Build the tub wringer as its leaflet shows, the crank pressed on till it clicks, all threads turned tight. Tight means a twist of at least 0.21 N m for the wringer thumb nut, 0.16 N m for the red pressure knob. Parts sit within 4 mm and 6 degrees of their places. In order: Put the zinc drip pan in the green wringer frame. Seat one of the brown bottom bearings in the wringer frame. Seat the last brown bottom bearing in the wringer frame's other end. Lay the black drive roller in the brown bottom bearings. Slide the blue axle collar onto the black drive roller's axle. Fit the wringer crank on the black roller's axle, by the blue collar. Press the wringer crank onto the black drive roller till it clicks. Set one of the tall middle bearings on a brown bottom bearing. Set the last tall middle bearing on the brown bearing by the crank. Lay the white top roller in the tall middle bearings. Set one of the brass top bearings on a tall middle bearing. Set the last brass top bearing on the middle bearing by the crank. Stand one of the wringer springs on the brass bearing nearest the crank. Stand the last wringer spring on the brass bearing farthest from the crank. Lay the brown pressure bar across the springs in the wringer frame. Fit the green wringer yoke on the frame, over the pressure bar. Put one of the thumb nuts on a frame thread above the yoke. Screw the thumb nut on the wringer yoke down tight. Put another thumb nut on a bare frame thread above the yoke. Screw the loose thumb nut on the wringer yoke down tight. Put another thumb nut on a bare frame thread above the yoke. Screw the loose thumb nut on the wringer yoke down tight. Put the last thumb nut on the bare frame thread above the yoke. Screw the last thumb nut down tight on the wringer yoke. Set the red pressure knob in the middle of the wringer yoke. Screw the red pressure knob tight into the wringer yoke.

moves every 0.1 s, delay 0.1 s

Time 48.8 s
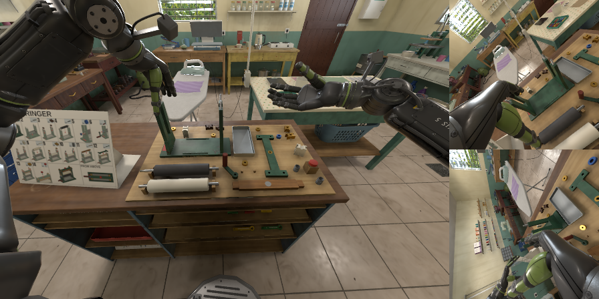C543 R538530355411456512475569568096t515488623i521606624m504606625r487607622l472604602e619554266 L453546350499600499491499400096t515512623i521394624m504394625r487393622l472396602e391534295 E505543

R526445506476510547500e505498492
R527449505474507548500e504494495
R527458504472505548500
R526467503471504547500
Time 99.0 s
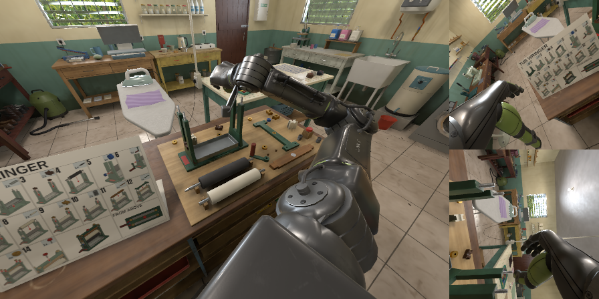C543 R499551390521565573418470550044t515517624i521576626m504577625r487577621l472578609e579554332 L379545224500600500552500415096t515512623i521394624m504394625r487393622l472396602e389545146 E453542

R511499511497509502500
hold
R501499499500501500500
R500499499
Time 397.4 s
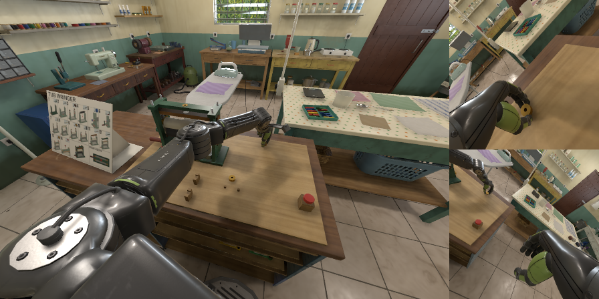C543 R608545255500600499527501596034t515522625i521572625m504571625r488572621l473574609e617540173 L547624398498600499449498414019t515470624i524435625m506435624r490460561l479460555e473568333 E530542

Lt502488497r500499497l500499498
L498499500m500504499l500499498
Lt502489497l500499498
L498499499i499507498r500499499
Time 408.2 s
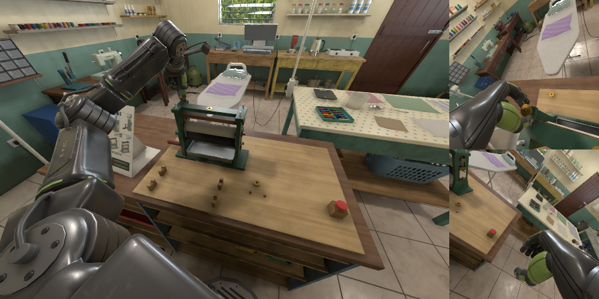C543 R608546256500600499527501596034t515522625i521572625m504571625r488572621l473574609e618541173 L454561397500600500546500411022t515471625i524435626m506432625r490460566l479461560e412546327 E530542

L499499497499522501500t501483494i499507498m499509497r500500497
L498499497499547500500t501483494i499508498m500510497l501500497
L498499498499557499500t501483494i499509497m500510496r500500497
L498498499500558500500t500482494i499510497m500511496r500500497l501499497
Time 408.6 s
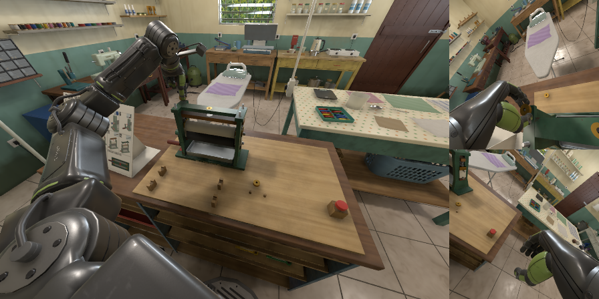C543 R608546256500600499527501596034t515522625i521572625m504571625r488572621l473574609e618541173 L453561396499600499508499400018t517467624i524435625m506433625r490460563l479461557e409547325 E530542

L499498499500557500500
L499498500500556499500i499509497m500510496r500500497l500500498e502498501
L499498500500555499500t499483494i498508498l500500498
L499498500500554499500t499484494i499506498m500508497r500499497l500500498
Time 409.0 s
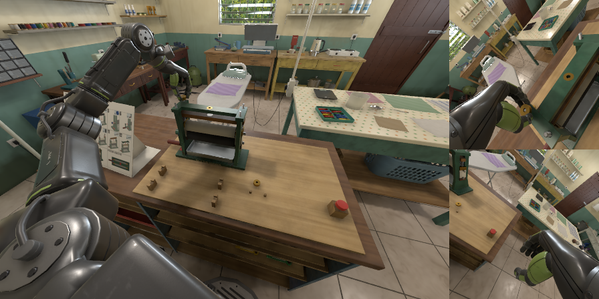C543 R609545256500600499527501596034t515522625i521572625m504571625r488572621l473574609e618540173 L453560396498600499432498427018t517468624i524437625m506434625r490460560l479460554e405548323 E530542

L500498500500545499500t498484494l500499498
L501499500500532498500t498485495
L501498500500523499500m500507497r500499499l500499499
L501498500500519500500t498483494l500499499
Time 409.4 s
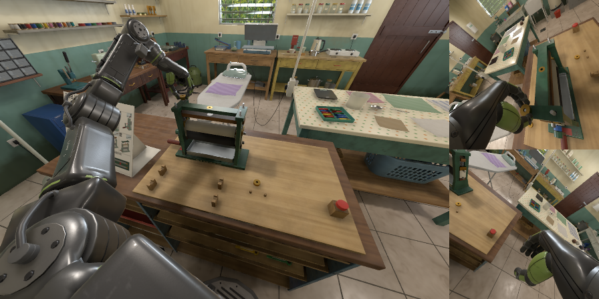C543 R608545256500600499527501596034t515522625i521572625m504571625r488572621l473574609e618540173 L453560397499600499403499477018t517469624i524437624m506434625r490459557l479459552e416545329 E530542

L501499500500519500500
L501499501500519500500m499508497r499499499
L502499500500516500500t498490497i499504499m500505499
L502498499500509500500t500499500i500501500m500501500r500500501
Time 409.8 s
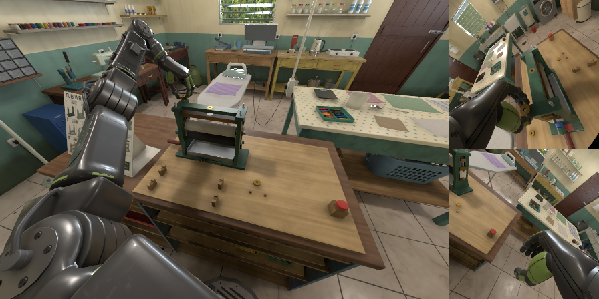C543 R608545256500600499527501596034t515522625i521572625m504571625r488572621l473574609e618540173 L453560397499600499400499504018t517468624i524436625m506434624r490458556l478458551e428538333 E530542

Lt500502500i500498500m500498500r501501501
Lt500503500i500496500m500496500
L501499499
Li500499500m500499500
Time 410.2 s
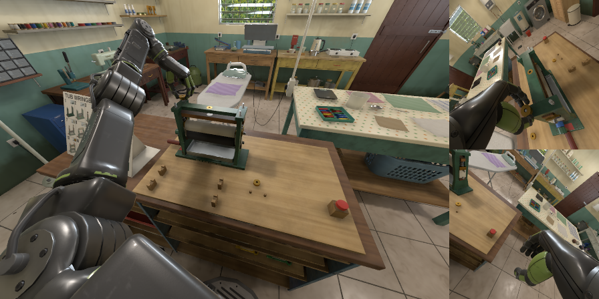C543 R608545256500600499527501596034t515522625i521572625m504571625r488572621l473574609e618540173 L453560397499600499400499509025t518473624i524434625m506432625r491459557l478458551e434534334 E530542

hold
Lt499500500
L500499499500498500500
L500499499500491500500
L499499498501485500500t499499499
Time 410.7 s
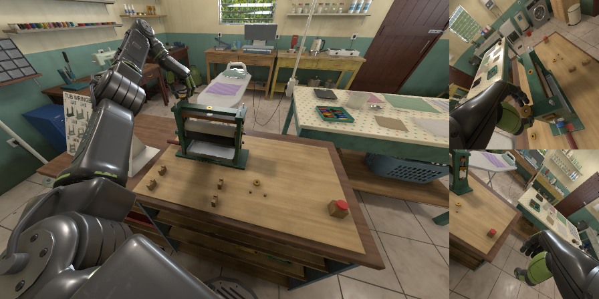C543 R608545256500600499527501596034t515522625i521572625m504571625r488572621l473574609e618540173 L453560397499600499400499508026t518474624i524433625m506431625r491459557l478458551e433535334 E530542

L498499498501482500500t499498499
L499498498500482499500
L501498498500483499500t499502500i500499500r500501502l500501501e477509490
L501498498500483500500i500498500r500502503l500500503
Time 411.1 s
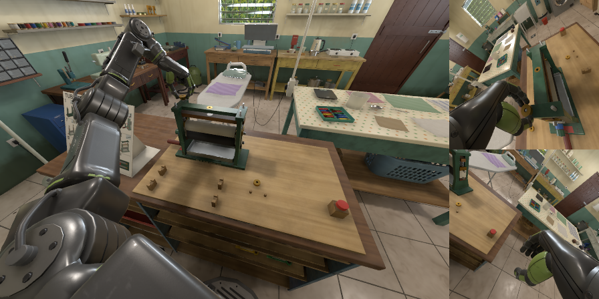C543 R608545256500600499527501596034t515522625i521572625m504571625r488572621l473574609e618540173 L453560397499600499401499483025t517473623i524433625m506431625r491459557l478458551e420543331 E530542

L500499498500473500500m500499500l500500503
L500499499500458500500t500501501i500499501r499500502l500500503
L499499498500450500500i500499501r500500502
L500498497501447499500t499501500r500500502l501502503
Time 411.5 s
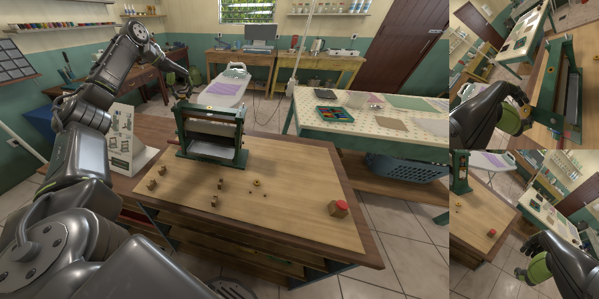C543 R608545256500600499527501596034t515522625i521572625m504571625r488572621l473574609e618540173 L453560397498600499417498444029t516475624i524431625m506431625r491460560l478459554e409547325 E530542

L502498498501446499500t499501500r500500502l501502503
L503499499500444499500r500500502l501501503
L502499499500442500500t500496501i500506500m500504501r499499504l500500503e517492511
L501499499500441500500t500496500l500500502
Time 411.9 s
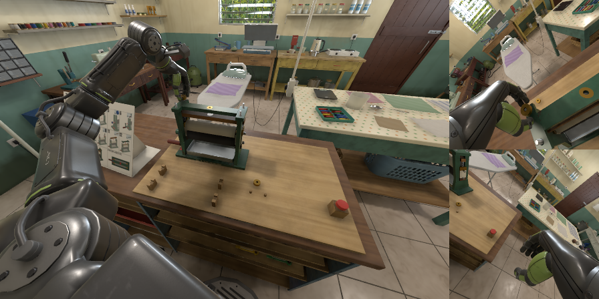C543 R609545256500600499527501596034t515522625i521572625m504571625r488572621l473574609e618540173 L453560396499600499483499402030t515476624i524431626m506430625r491460563l479461558e405548323 E530542

L501498499500447500500t500495500m500504500
L501498499500469501500t500496499i499502499m500502499
L499498498500497501500t501489497i498505498m499506497r500500498l500500498
L498498497499528500500t501484495i498508497m499509496r500500497
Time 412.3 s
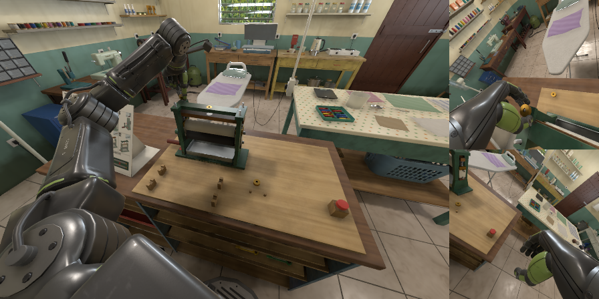C543 R608545256500600499527501596034t515522625i521572625m504571625r488572621l473574609e618540173 L454560397499600500550500413022t515471624i524435626m507432626r490460566l479461560e415544328 E530542

L497498497499549500500t501487496i499507498m500508497l501500497e470505483
L497498497500558500500t500484495i499509498m500509497r500500497
L498498498500559500500t499481493i498511497m500511496r500500497l501499498
L498498499500557499500t499480493l501500498
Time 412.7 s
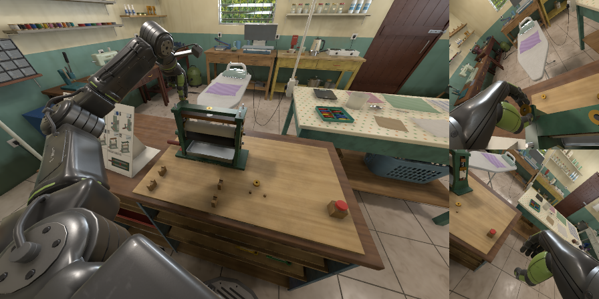C543 R608546256500600499527501596034t515522625i521572625m504571625r488572621l473574609e618541173 L453561396499600499493499400019t517469624i524436625m506433625r490460563l479461557e405548323 E530542

L498498500500555499500t498482494r500500497l500500498
L498498501500554499500t498483494i499509497m500510496l500500498
L498498501500553499500t498485495i499508498m500509497r500499497l500500498
L499498501500543499500t497486495i499507498m500508497l500499498
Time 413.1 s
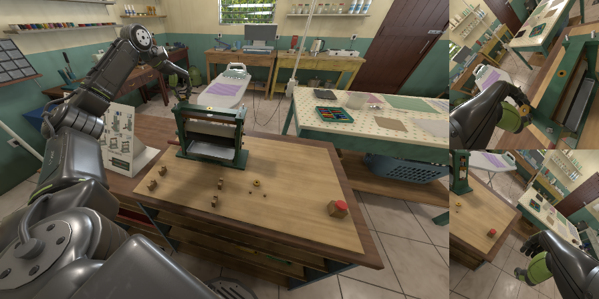C543 R608546256500600499527501596034t515522625i521572625m504571625r488572621l473574609e618541173 L453561396498600498422498437018t517469624i524437625m506434625r490460560l479460554e407548325 E530542

L500498501501529499500m500507497r500499498l500499498
L500498501501522499500t497487496i499506498r500499498
L500498501500520500500t496487496i499505498m500506498l500499499
L501498501500519500500r500499499l500499499
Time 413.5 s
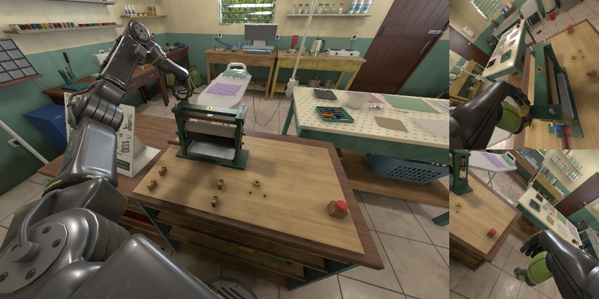C543 R608546256500600499527501596034t515522625i521572625m504571625r488572621l473574609e618541173 L453561396499600499402499482019t517469624i524437625m506434625r490459557l478459552e418545331 E530542

L501499502500519500500r500498499
L501499501500515499500
Lt496486495i498507498m500507497
hold
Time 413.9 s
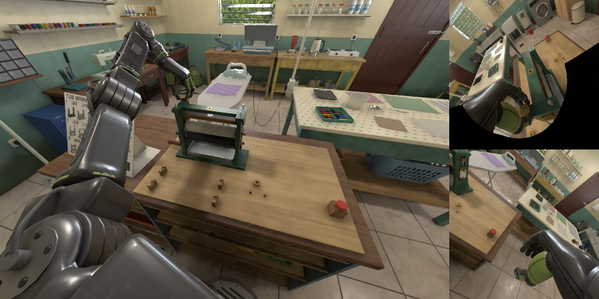C543 R608546256500600499527501596034t515522625i521572625m504571625r488572621l473574609e618541173 L453561397499600498400499507019t517470624i524437625m506434625r490457556l478458551e432537334 E530542

L502498500501501500500
Lt496484494i499508497m500508497
Lt496482494
L502498501
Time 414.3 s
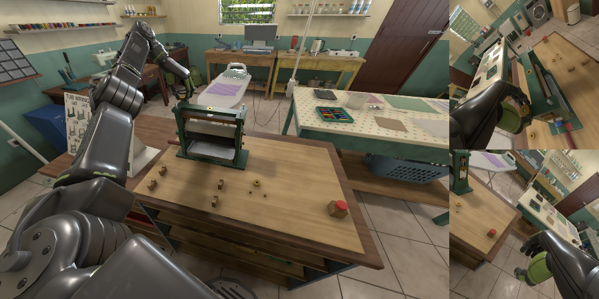C543 R608546256500600499527501596034t515522625i521572625m504571625r488572621l473574609e618541173 L453561397499600499400499509019t516469624i524437625m506434625r490457556l478458551e432537334 E530542

Lt498492498i499503500m500504499
L501498501t500501500i499499500m499500500
L501498501501496499500t500502500i499497500m500498500
L501498501500489499500t500503500i500497500m500496500
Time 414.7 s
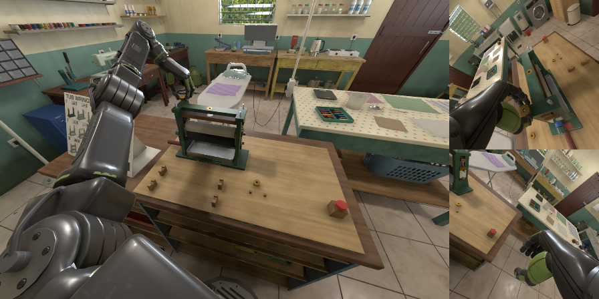C543 R608546256500600499527501596034t515522625i521572625m504571625r488572621l473574609e618541173 L453561397499600499400499509020t516470624i525437625m506433625r490457556l478458551e433536334 E530542

L500498499500485499500i500498500m500498500
L499498498500483499500e471514491
L499498497500483500500
L500498497500483500500t499501500i500498500r500501501l500501501
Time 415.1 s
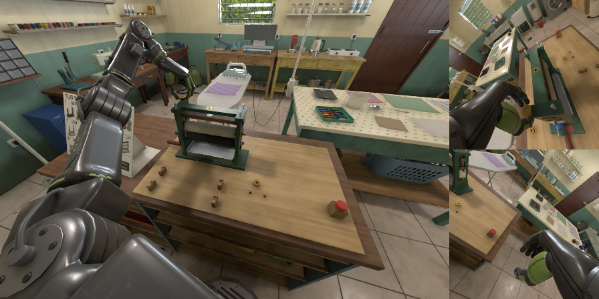C543 R608545256500600499527501596034t515522625i521572625m504571625r488572621l473574609e618541173 L453561397499600499401499488026t517474624i524434625m506431625r490457556l478458551e421542331 E530542

L501498498501483499500r500501502
L500499499501472500500t499502500i500498500m501499500r500502506l501502505
L500500499500458500500r500501505l501501503
L500499498500449499500i500499500
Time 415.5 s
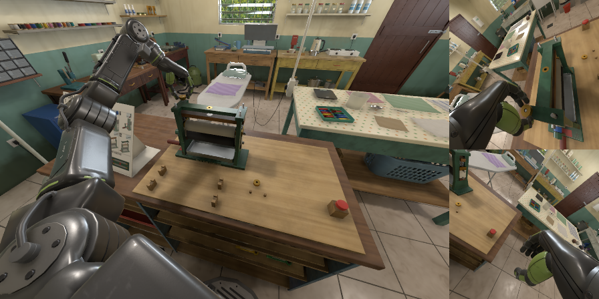C543 R608545256500600499527501596034t515522625i521572625m504571625r488572621l473574609e618540173 L453560397499600499409498458028t516475624i524432625m506431625r490458558l478460553e411546327 E530542

L500498497500447499500r500500502l501502503
L501498498500446500500r500500502
L502499499500444500500e505494503
L503499499500442500500t500496500i499499500m500505500r500501504l500499503
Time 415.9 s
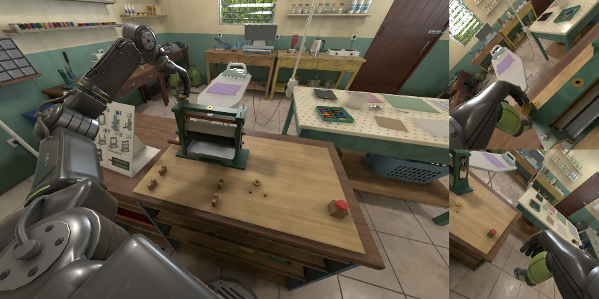C543 R608545256500600499527501596034t515522625i521572625m504571625r488572621l473574609e618540173 L453560396499600499465498406030t515475624i524431625m506430625r490459563l479462557e404548322 E530542

L502498500501441500500l500499502
L501499499501449500500
L500498498500472500500t499497501m500499500
L500498498499501500500i500499501
